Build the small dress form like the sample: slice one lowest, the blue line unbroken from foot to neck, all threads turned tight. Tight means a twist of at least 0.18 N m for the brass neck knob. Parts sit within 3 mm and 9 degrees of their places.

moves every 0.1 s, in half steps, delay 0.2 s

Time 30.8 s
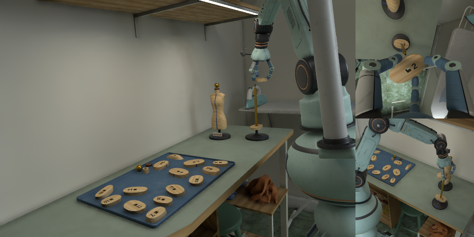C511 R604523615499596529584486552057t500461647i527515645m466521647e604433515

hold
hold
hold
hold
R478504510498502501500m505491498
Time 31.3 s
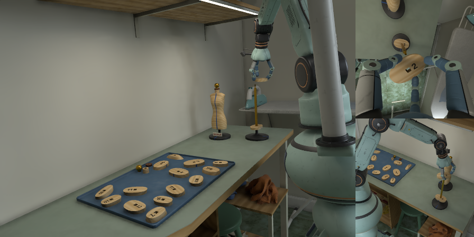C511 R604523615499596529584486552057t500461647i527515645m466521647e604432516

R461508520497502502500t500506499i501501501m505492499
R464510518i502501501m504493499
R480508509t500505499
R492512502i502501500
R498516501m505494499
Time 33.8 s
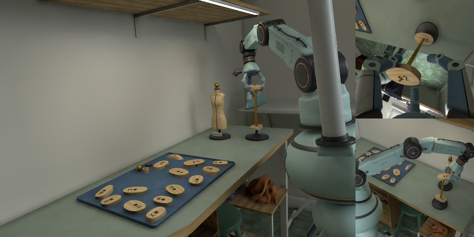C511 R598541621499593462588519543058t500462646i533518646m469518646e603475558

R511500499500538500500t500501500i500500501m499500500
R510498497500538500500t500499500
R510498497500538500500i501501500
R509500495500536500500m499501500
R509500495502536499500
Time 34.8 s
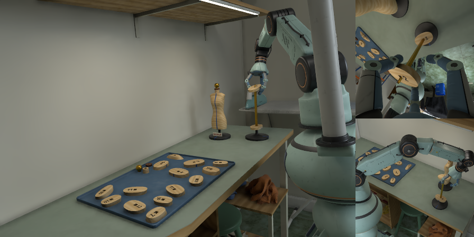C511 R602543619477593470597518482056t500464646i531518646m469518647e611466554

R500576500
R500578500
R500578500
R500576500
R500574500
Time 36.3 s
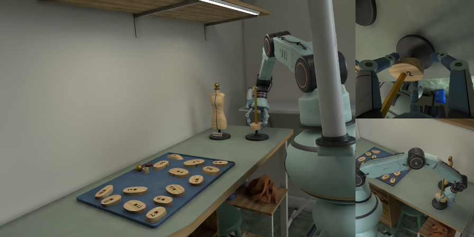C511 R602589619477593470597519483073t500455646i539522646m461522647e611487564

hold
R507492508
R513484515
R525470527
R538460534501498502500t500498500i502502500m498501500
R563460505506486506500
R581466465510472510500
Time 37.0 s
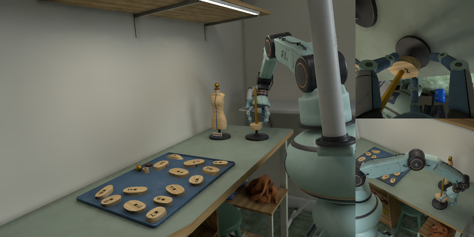C511 R605585623477593470597518483074t500455646i539522646m461522647e613489564

R580478427514464513500m499501500
R565488401514460513500
R537494387516456512500
R509494382517452513500
R473492384517450513500
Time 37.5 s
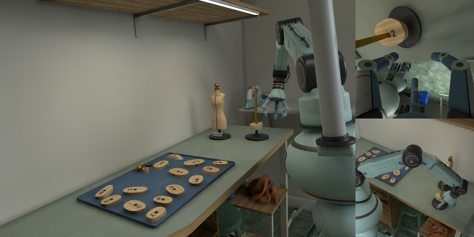C511 R624578611476593473595528510078t500453646i541524646m460523647e622473557

R446490393519450512500
R422486404520446514500
R410484415520446514500
R403486427519446512500
R400486433519446512500
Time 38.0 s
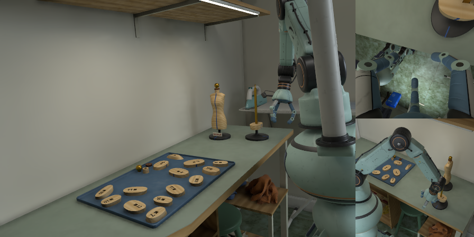C511 R615576581475595479575532558078t500453646i541524646m459524647e616450541

R398484438519444512500
R396484439520444511500
R395486440520446511500
R394486443520446511500
R392486444519446510500
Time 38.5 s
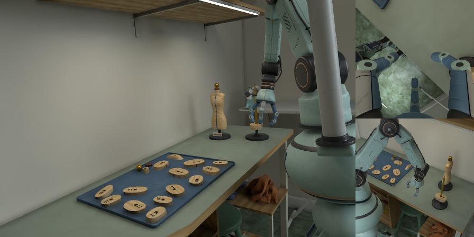C511 R588572563475596485531523592078t500453646i541524646m459524647e601438526

R389486443519446510500
R389488443519448510500
R391490442518450508500
R391492438518452508500
R394496436518454508500
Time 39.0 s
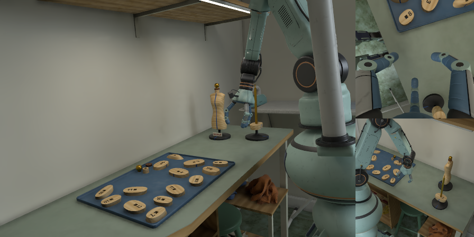C511 R559568547474596490480504598078t500453646i541524646m459524647e589433512

R405502434515460505500
R423508438512468505500
R452512452509478504500
R477512467504486502500
R491508484501494502500
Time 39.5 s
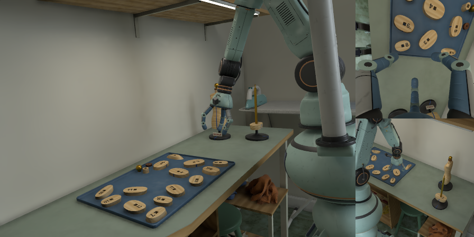C511 R533568529473596495443488582078t500453646i541524646m459524647e580432503

hold
hold
hold
B497502500
B488509500
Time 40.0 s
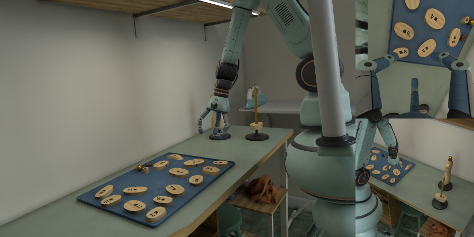C511 R530570524472596495439486578078t500453646i541524646m459524647e577433502

B479516500
B476518500
B481515500
B491507500
hold
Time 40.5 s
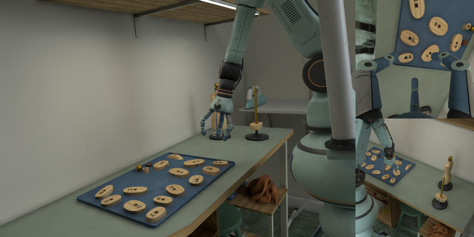C511 R532570517472596495439486578078t500453646i541524646m459524647e580433493

hold
hold
hold
hold
hold
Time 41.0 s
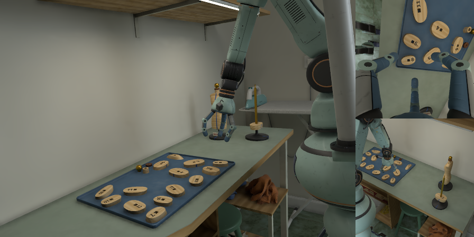C511 R533570513472596495439486578078t500453646i541524646m459524647e581433490

hold
R490506506
R477512516
R458518531
R442524544
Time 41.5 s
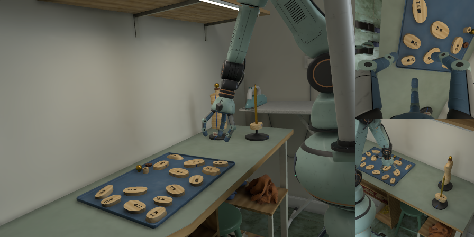C511 R532570514472596495439486578078t500453646i541524646m459524647e580433491

R433528552
R430530554
R433536543
R442540528
R461534513
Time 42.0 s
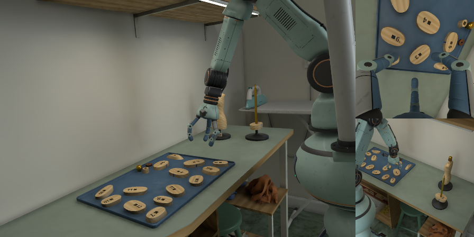C511 R517577525472596495439486578078t500453646i541524646m459524647e569443500

R479522500
R494510497
hold
R500500500
hold
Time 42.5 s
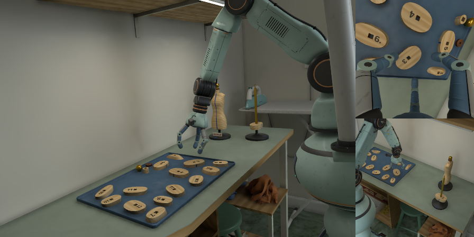C511 R507585529472596495439486578078t500453646i541524646m459524647e561451504

R497504499500498500500
R489526497500486500500
R479548496500476500500
R479552496500482500500
R486544496
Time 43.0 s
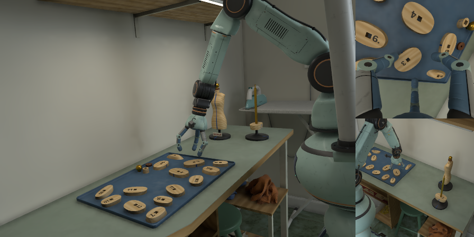C511 R506589528472596493433486573078t500453646i541524646m459524647e560453505

R495534499
R498524501
R500514500
R500506500
hold
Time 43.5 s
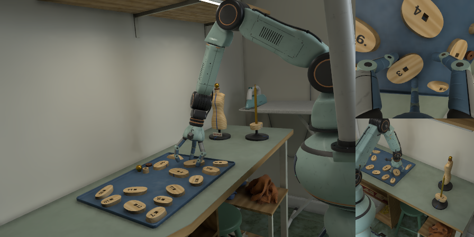C511 R503599528473596492430486570078t500453646i541524646m459524647e554462508

hold
Rt500506500i495497500m505497500
Rt500512500i490494500m510494500
Rt500512500i490494500
Rt500510500i491494500m510494500
Rt500501499i499499499m503497499
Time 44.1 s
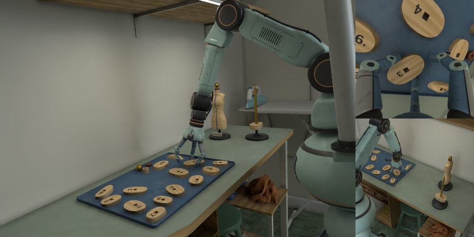C511 R503599528473596492430486570066t500460647i535521646m464522647e553462508

Rt500503498i498499499m506494498
hold
Rt500509498i495497499m508492498
hold
hold
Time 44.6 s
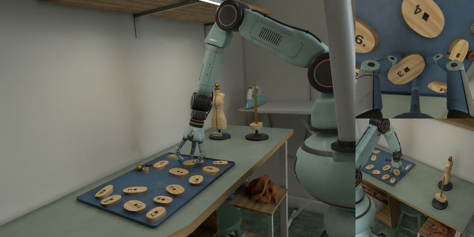C511 R503599528473596492430486570061t500460646i530517645m466522646e553463508

hold
R500484500
R504466502m506490498
R513442511
R526426525
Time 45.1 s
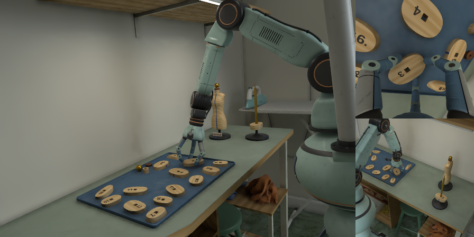C511 R503597528473596492430486570057t500461646i526515645m466523646e554462508

R544424541
R559434554500502500500
R565442562
R569448564499502498500
R570452566
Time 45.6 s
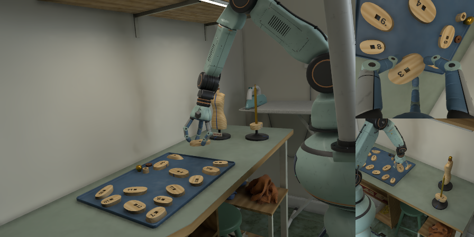C511 R514578538472596492430485570057t500461646i526515645m466522646e566449507

R571454568500502500500
R573452567
R572452565499502498500
R572450565501504497500
R571448563
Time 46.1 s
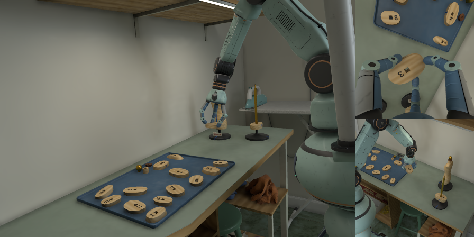C511 R534565556472596492431485571057t500461646i526515645m466522646e581442509

R570444562500502500500
R571444561500502500500m506489498
R570444559
R569442557502502499500
R569440557500504500500
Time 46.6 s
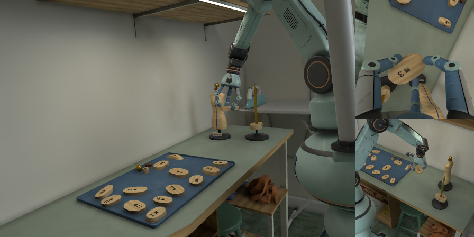C511 R554549574472596493433486573057t500461646i526515645m466522646e592439511

R571440556
R570442559499502498500
R569442560
R569446564502502499500
R567452570
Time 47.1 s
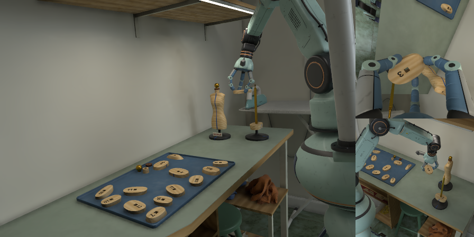C511 R573533590472596493435486574057t500461646i526515645m465521646e600439514

R564462576500502500500
R561474583500504500500
R550490584
R538500579
R522506559
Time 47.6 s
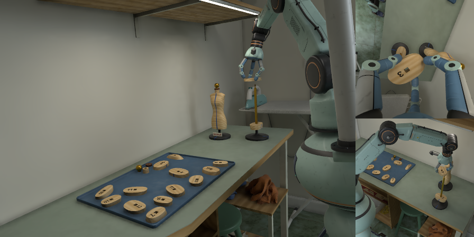C511 R591522611472596494436486576057t500461646i526515645m465521646e608447526

R511508535
R504504516
hold
hold
R492504474501500497500t500507499i501500500m506491498
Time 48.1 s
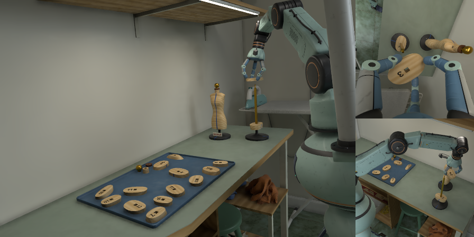C511 R596523622472596494436486576057t500461646i526515645m465521646e612461539

R487510452i502501501m505492499
R489510456t500506499
R495510475i502502501m504493499
R498514492t500505499i502501500
R500516500m505494499
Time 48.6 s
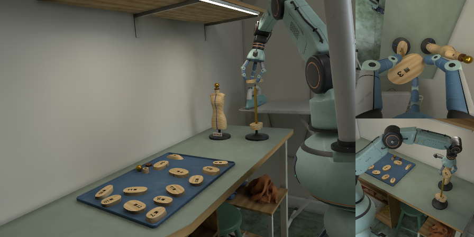C511 R594525614473596495436486576059t500461647i527516646m465521647e610453532

R500522500
R500526500t500504499m504495499
R500524500t500501500m501498500
R498518501501500497500t500499500m499500500
R495514499501500486500t500497500i502502500m497502500
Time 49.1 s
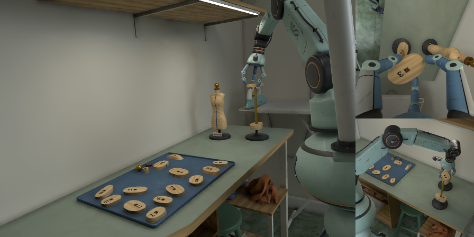C511 R594531613473596495436486576060t500460647i529516646m464522647e610452532

R492510498505500472500t500495500i505503500m496502500
R492508498507500464500t500493500i510506501m494503500
R492508498507500464500t500496500m497501500
R493512500507500464500m500499500
R493514500507500464500i503502500
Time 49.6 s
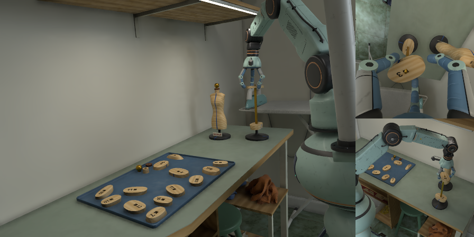C511 R593534613494600498434497575073t500454647i535520646m459524647e605452531

R493516500506500467500
R493518500508500466500t500505500i496497500m504497500
R495520499507500464500i496497500m504497500
R495520499506500467500t500505500m505497500
R496514500504500479500t500505500i496498500m505498500
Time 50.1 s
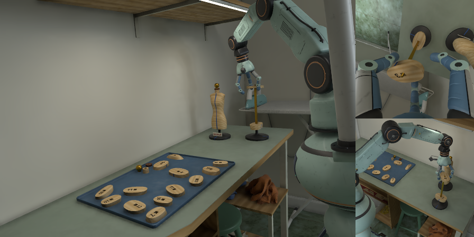C511 R592539613527596505436513576072t500456647i538522646m461522647e595453529

R499508498501496495500t500502499m503499499
R501502495500484500500t500503499i495498499m504498499
R502500492500470500500t500502500i498499500
R502500492500464500500t500503500i497499500m503498500
R504500491500464500500t500501500i499499500m501499500
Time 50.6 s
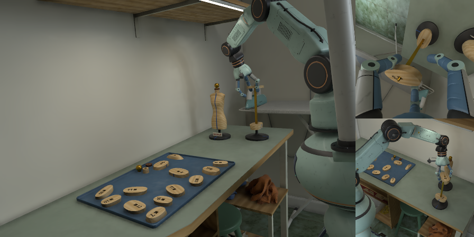C511 R592541613537592511432519571060t500461646i532519646m467519646e591454529

R504498491500462500500i501500500m499500500
R504498491500462500500
R504500491498464501500
R506500490498464501500
R507500492500462500500
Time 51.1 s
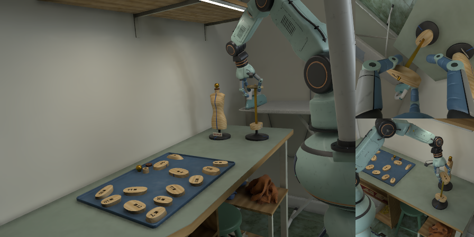C511 R593541611532592523412520543058t500463646i532518646m468519646e593446521

R506502494500466500500
R504512495500480500500
R502526499
R500552500
R498578501
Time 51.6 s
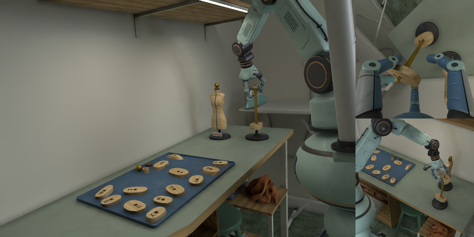C511 R594543609524592531404520517059t500462646i532518646m467519646e596442517

R498588501
R500590500t500500501
R500588500
R500588500
R499588498t500501500
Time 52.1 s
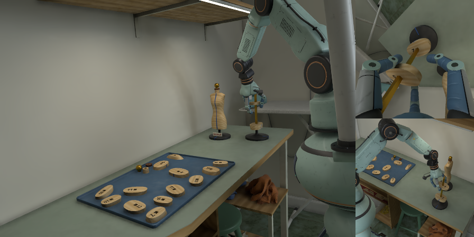C511 R594565609525592530404520518059t500462647i532518646m467519646e593449525

R499582498501498502500t500495500i505503500m495503500
R500560500t500490499i508505500m492505500
R502532499500500500500t500489499
R500512500t500495499
R499506498
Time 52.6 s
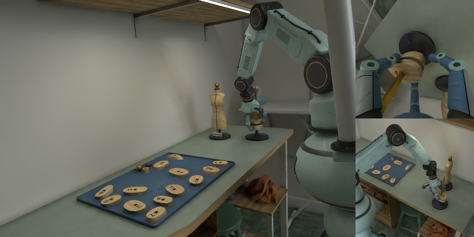C511 R594585609524592531403519517071t500455647i537521646m462522646e591461535

Rt500502500
hold
hold
R497494495
R490486487
R479474475
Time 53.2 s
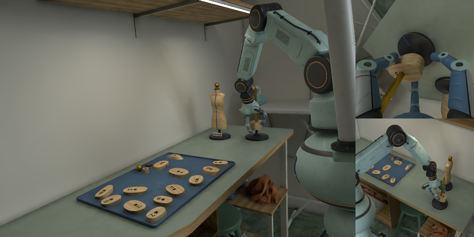C511 R594586609524592531403519517077t500453646i540523646m460523646e590462535

R469464462
R455464445501508506500
R440470435504518511500
R433482430503526514500
R429494428503530517500
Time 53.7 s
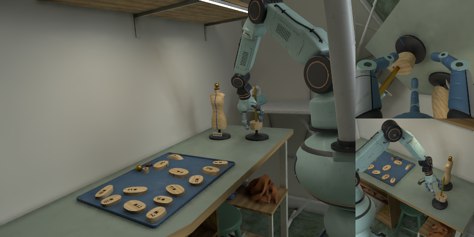C511 R586579600523592531404517520077t500453646i540523646m460523646e587454528

R433504430504530519500
R435506434504530519500
R437508434504532519500
R439510438504532519500
R443510440501532518500
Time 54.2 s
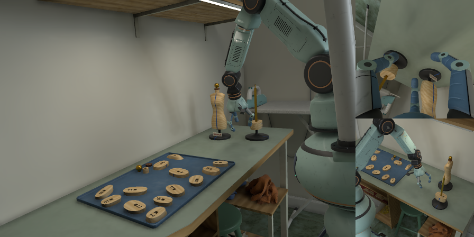C511 R569577583517594530410503543077t500453646i540523646m460523646e580448517

R444508442501532518500
R444504442501532518500
R444500442501532518500
R445498444501532518500
R445498444499532519500
